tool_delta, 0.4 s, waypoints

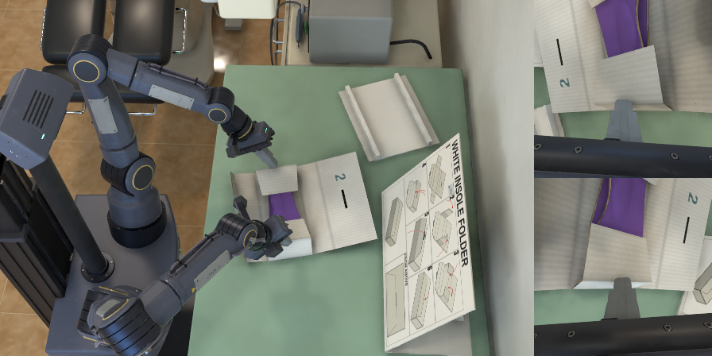R -38 1542 822, 45 83 34, 76 -55 34, 0. L -69 1542 1047, 52 83 -20, -83 55 12, 0. Base. Camera 1602, -4 84 54, 100 5 0

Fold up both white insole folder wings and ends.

R457492482505490494501 L457508483495491506500 B500500500
